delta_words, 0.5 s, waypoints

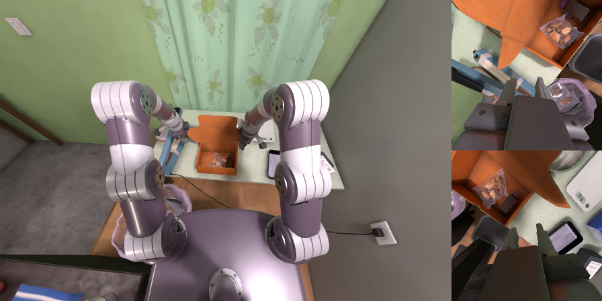R 99 622 473, -5 98 18, 69 -10 72, 40. L -211 608 513, 10 96 26, 23 23 -95, 40. Base. Head 0 55. Camera 1571, 0 82 57, 100 0 0

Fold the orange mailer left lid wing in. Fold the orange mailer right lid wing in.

R right 32 up 10 away 76 tipaway 5 ccw 34 tipright 2 L left 8 down 5 away 65 tipnear 2 cw 18 tipright 2 B500500500 E501499
